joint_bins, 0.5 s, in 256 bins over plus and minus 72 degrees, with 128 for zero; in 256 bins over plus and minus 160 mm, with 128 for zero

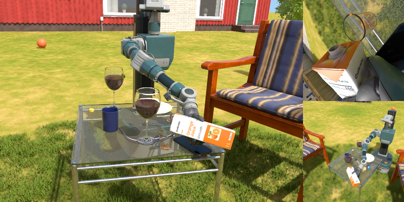R joints 88 11 -121 37 -145 37 75, 892 -184 556, 97 -10 22, 17 -34 -92, 60, tips 15 10 124, 21 84 125, 4 86 125, -12 85 122, -27 84 109. Torso joints 237. Camera 1650 -708 973, -86 38 -33, 39 92 3

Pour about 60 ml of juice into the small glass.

128 129 128 130 125 128 133 120 128 128 128 128 128 128 128 128 128 128 128 128 128 128 128 128
